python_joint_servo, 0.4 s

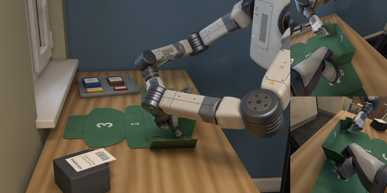R joints 44 38 -59 89 98 -78 -44, 431 -114 12, -40 2 -92, 3 100 1, 0, tips 21 35 106, 20 49 106, 6 46 62, -10 42 56, -22 42 51. L joints 45 40 -61 89 100 -77 -45, 430 120 11, -40 -2 -92, -3 100 -1, 0, tips 20 -35 106, 20 -49 106, 6 -47 62, -10 -43 56, -22 -42 51. Torso joints 740. Base. Camera 620 1270 579, -6 -94 -35, -100 7 0
right.servo_j([0.766, 0.670, -1.036, 1.555, 1.712, -1.353, -0.771])
right.gripper.move(0.000)
right.move_thumb(0.021, 0.035, 0.106)
right.move_index(0.020, 0.049, 0.106)
right.move_middle(0.006, 0.046, 0.062)
right.move_ring(-0.010, 0.042, 0.056)
right.move_little(-0.022, 0.042, 0.051)
left.servo_j([0.785, 0.691, -1.069, 1.553, 1.743, -1.338, -0.793])
left.gripper.move(0.000)
left.move_thumb(0.020, -0.035, 0.106)
left.move_index(0.020, -0.049, 0.106)
left.move_middle(0.006, -0.047, 0.062)
left.move_ring(-0.010, -0.043, 0.056)
left.move_little(-0.022, -0.042, 0.051)
torso.move(0.740)
base.move(0.000, 0.000, 0.000)

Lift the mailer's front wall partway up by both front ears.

right.servo_j([0.737, 0.759, -1.010, 1.767, 1.600, -1.232, -0.748])
right.gripper.move(0.007)
right.move_thumb(0.021, 0.028, 0.106)
right.move_index(0.019, 0.058, 0.107)
right.move_middle(0.006, 0.046, 0.063)
right.move_ring(-0.010, 0.042, 0.057)
right.move_little(-0.022, 0.042, 0.052)
left.servo_j([0.755, 0.795, -1.043, 1.780, 1.616, -1.205, -0.749])
left.gripper.move(0.007)
left.move_thumb(0.021, -0.028, 0.107)
left.move_index(0.019, -0.057, 0.107)
left.move_middle(0.006, -0.047, 0.063)
left.move_ring(-0.010, -0.043, 0.057)
left.move_little(-0.022, -0.042, 0.052)
